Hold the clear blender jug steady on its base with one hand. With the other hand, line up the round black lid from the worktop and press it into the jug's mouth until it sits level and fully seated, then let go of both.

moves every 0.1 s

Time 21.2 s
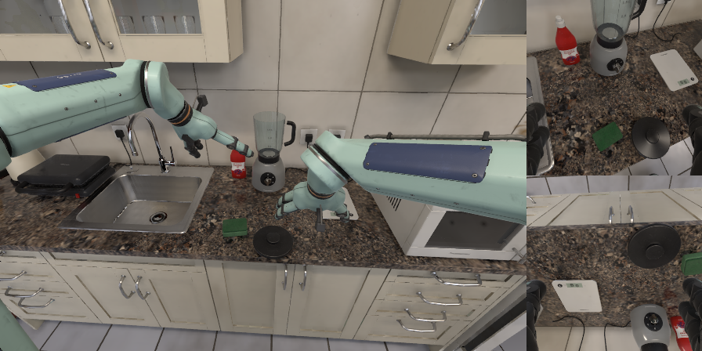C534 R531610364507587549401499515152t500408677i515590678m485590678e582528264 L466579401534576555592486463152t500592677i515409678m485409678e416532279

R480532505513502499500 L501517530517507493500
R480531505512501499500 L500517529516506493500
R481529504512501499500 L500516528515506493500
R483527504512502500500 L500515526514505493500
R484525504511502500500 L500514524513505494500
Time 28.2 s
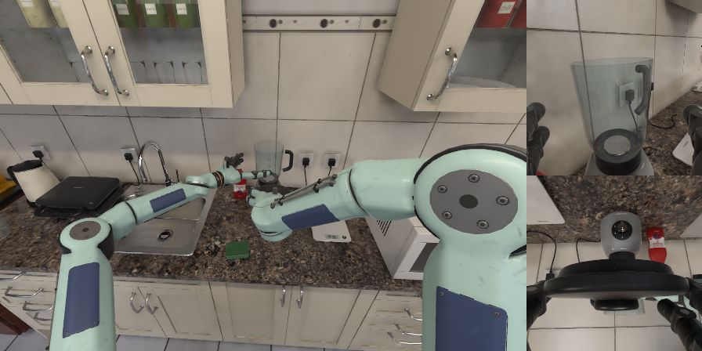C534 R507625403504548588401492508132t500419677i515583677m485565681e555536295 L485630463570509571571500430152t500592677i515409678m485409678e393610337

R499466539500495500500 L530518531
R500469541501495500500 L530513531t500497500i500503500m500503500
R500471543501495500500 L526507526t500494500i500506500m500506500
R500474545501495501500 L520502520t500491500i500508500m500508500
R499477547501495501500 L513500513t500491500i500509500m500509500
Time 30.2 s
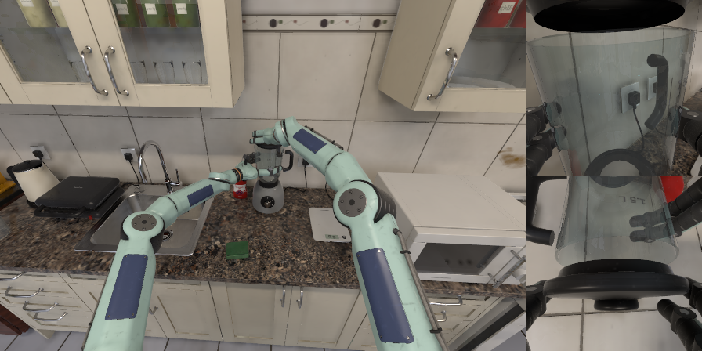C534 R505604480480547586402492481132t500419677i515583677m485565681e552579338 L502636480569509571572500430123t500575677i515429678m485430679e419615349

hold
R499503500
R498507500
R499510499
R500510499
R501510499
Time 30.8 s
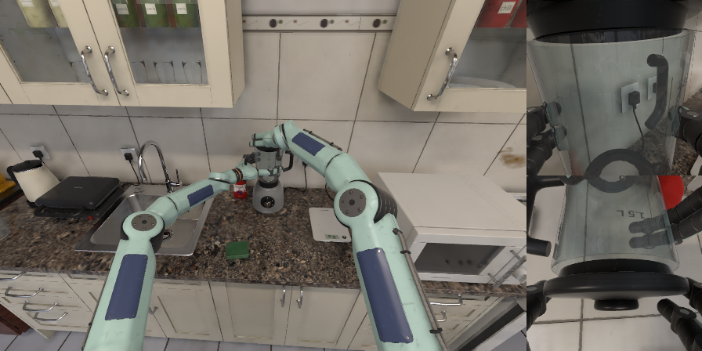C534 R504608480480547586402492482132t500419677i515583677m485565681e552579338 L502636480569509571572500430123t500575677i515429678m485430679e419615349

R500510500
R500509500
R500509499
R500509499
R500512500
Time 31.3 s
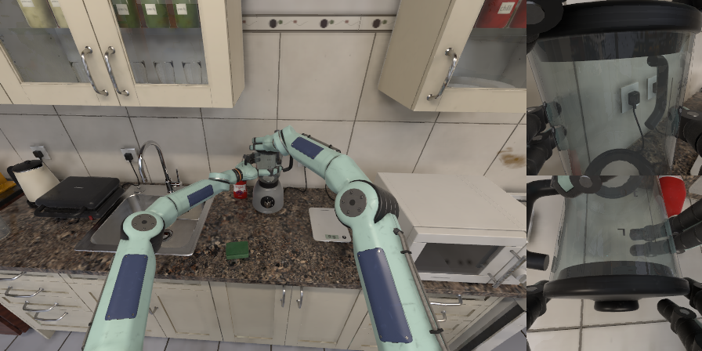C534 R504612480480546586402492481132t500419677i515583677m485565681e553579338 L502636480569509571572500430123t500575677i515429678m485431679e419616350

R500512500
hold
hold
hold
R500506500t500507502i500488503 Lt500492501i500508501m500507501
R500501500t500501500i500500501 Lt500501500i500500501m500500501
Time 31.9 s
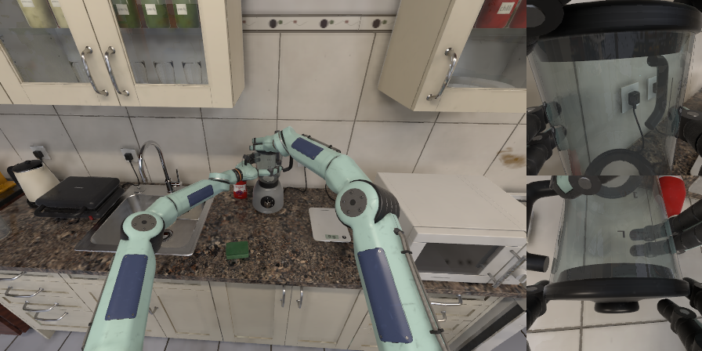C534 R504612480480546586402492481132t500419677i515583677m485565681e553579338 L502636480569509572572500430123t500575677i515429678m485430678e418616350

R500500500t500499500i500501500m500501500 Li500499500m500499500
R500500500
R500499500t500499500i500500501m500502500 Lt500500501i500499500m500499500
Rt500499500i500501500m500502500 Li500499500m500499500
R500499500t500495500i500504500m500506500 Lt500504500i500495500m500495500
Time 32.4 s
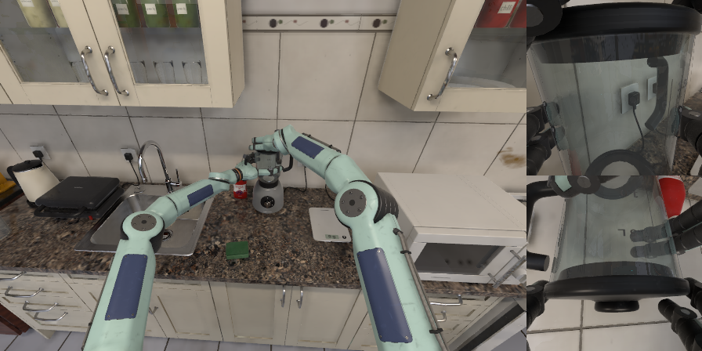C534 R504612480480547586402492482137t500417677i515586677m485566681e553579338 L502636480569509571572500430128t500577677i515426678m485428679e419615349

R500498500t500493500i500506500m500516499 Lt500508499i500492500m500491500
R500495498t500494501i500504501m500517499 L497501497t500510499i500490500m500489500
R501491495t500495500i500501501m500516498 L492501493t500507500i500490500m500488499
R502486489t500498500m500510498 L485500485t500506500i500491500m500490499
R503482481 L480500479t500504500i500495500m500494500
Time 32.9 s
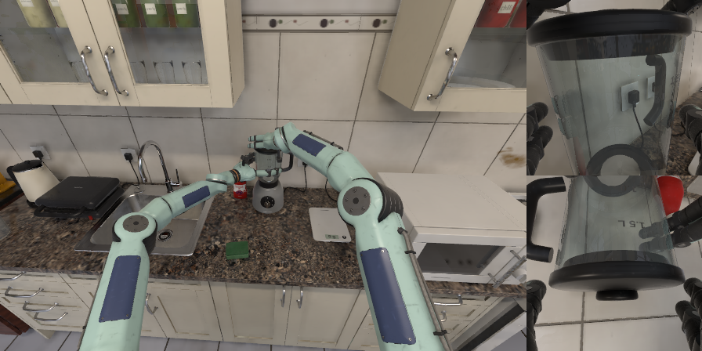C534 R505608478480547586402492482152t500408677i515591678m485588679e554576336 L498636476569509572572500431152t500589677i515411678m485412678e412616347

R505481473m500502499 L474500473t500503500
R507483467 L471499470
R508488463e517463471 L470499469
R508491463e516467471 L471500471
R508495466 L478501478
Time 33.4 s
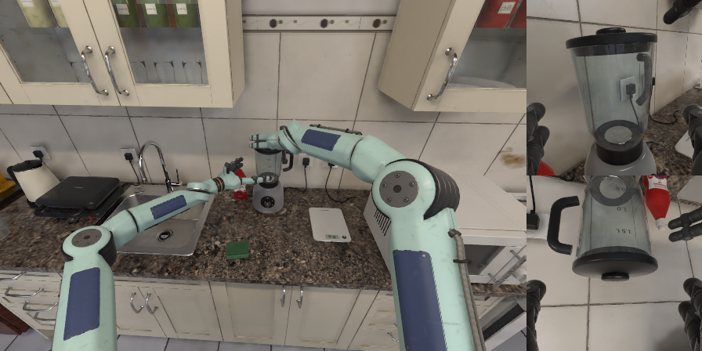C534 R509600461480546586402492482152t500408677i515591678m485590678e562556322 L483636461569509572572501431152t500592677i515409678m485409678e389617336

R506497471 L487500486
R504499480 L495500494
R503500488
R501501494
hold
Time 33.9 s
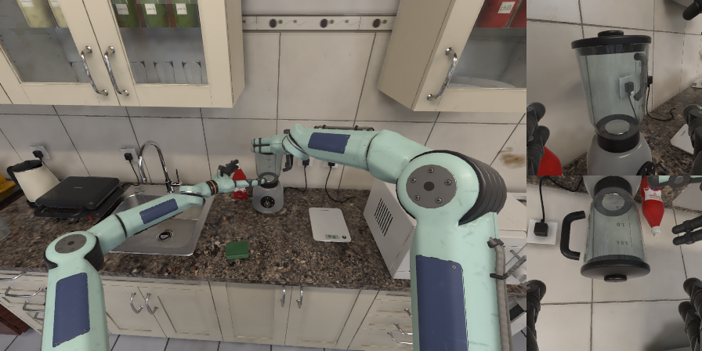C534 R511599451480547586402492481152t500408677i515591678m485590678e565548313 L480636457569509571572500430152t500592677i515409678m485409678e385617333

L500500500
R501500500
hold
hold
hold
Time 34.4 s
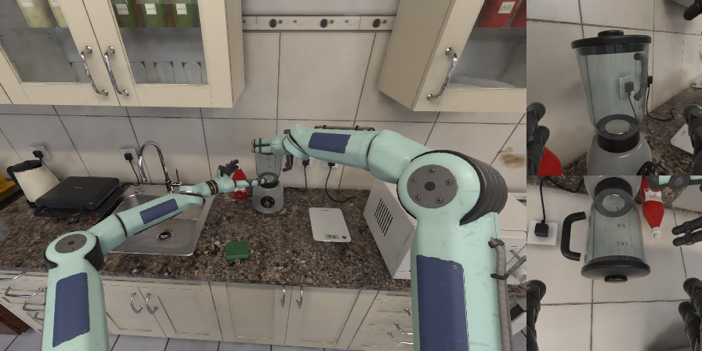C534 R511600451480547586402492481152t500408677i515591678m485590678e565548313 L480636457569509571572500430152t500592677i515409678m485409678e385617333

hold
hold
hold
hold
hold
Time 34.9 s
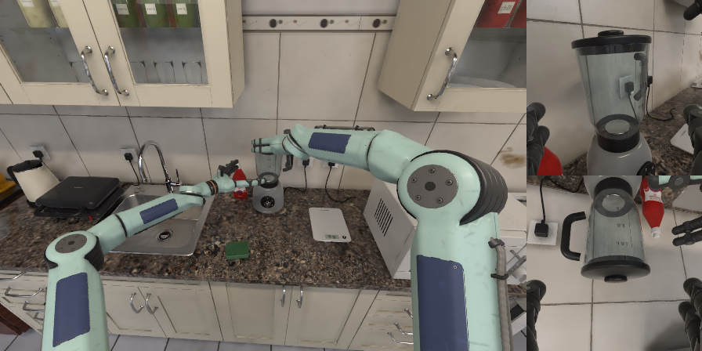C534 R511599451480547586402492481152t500408677i515591678m485590678e565548313 L480636457569509571572500430152t500592677i515409678m485409678e385617333

done
